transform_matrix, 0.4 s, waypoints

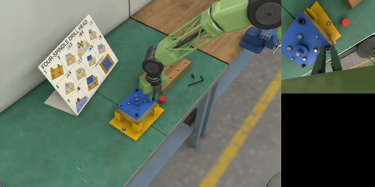R 917 167 108, 0 0 -100, -62 -79 0, 15. Base. Camera 586 1025 1202, 27 -60 -75, -91 -42 0
matrix: 0.786 -0.618 0.001 0.917 -0.618 -0.786 -0.001 0.167 0.002 0.000 -1.000 0.108; gripper: 0.015
base: 0.000 0.000 0.000

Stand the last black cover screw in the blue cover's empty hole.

matrix: 0.789 -0.615 0.001 0.917 -0.615 -0.789 -0.002 0.167 0.002 0.001 -1.000 0.112; gripper: 0.021
base: 0.000 0.001 0.000
